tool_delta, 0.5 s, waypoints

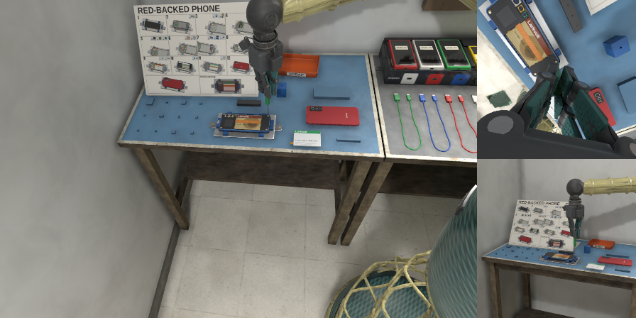R 27 624 709, 1 100 0, 82 -1 57, 6. Base. Camera 1585, -8 81 59, 100 9 0

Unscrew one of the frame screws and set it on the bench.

R500501492500500618494 B500500500
